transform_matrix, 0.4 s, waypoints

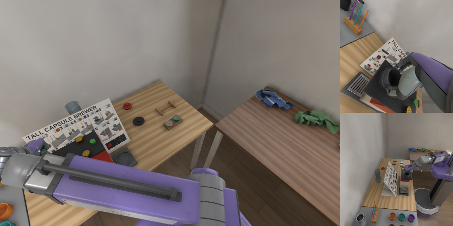R 491 365 328, 2 -20 -98, 100 9 0, 49, tips 15 14 122, 24 78 123, 6 77 123, -8 28 64, -17 31 56. Base. Camera 21 130 894, 55 -36 -75, -55 -84 0
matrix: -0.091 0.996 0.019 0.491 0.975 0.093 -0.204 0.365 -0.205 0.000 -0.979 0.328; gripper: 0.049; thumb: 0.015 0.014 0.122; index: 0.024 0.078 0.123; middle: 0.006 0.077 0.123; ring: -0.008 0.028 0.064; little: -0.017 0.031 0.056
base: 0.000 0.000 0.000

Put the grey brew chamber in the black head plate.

matrix: -0.091 0.996 0.020 0.492 0.975 0.093 -0.203 0.365 -0.204 0.001 -0.979 0.312; gripper: 0.034; thumb: 0.016 0.043 0.114; index: 0.022 0.061 0.120; middle: 0.007 0.061 0.119; ring: -0.008 0.028 0.063; little: -0.016 0.031 0.057
